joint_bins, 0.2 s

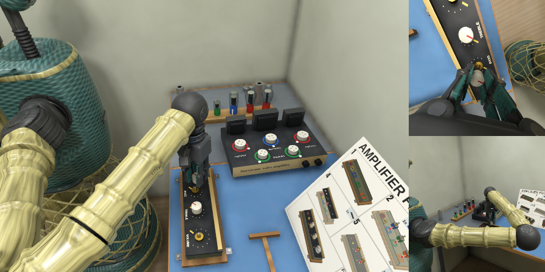R joints 108 77 87 129 -78 -98 2, 530 -360 105, 0 0 -100, -78 62 0, 24. Torso joints 507. Base. Camera 526 -875 685, 5 76 -64, 99 -11 -5

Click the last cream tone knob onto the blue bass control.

127 132 127 129 126 129 125 0 128 128 128 128
